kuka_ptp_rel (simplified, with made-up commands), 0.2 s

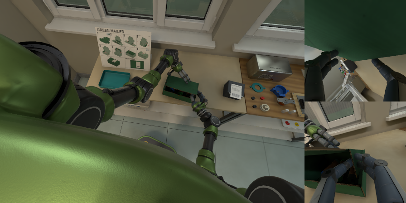R joints 1 -6 79 95 -61 -2, 577 -83 117, 91 34 -22, 32 -94 -16, 0, tips 0 -8 145, 12 5 144, -12 8 146. L joints -5 33 50 19 -66 -124, 656 25 108, -17 -76 -62, 61 41 -68, 80, tips 0 49 145, 12 -48 147, -12 -49 146. Torso joints 678. Base. Camera 86 25 909, 35 17 -92, 43 -90 0

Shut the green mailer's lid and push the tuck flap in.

R: PTP_REL {A1 -0.01, A2 -0.09, A3 0.14, A4 -0.03, A5 0.02, A6 0.06}
R: SET_thumb({thumb_x 0.0, thumb_y -25.1, thumb_z 15.0})
R: SET_index({index_x 0.0, index_y 14.8, index_z 6.3})
R: SET_middle({middle_x 0.0, middle_y 19.2, middle_z 10.1})
L: PTP_REL {A1 0.03, A2 -0.02, A3 -0.06, A4 0.03, A5 0.06, A6 -0.06}
L: GRIP(80.3)
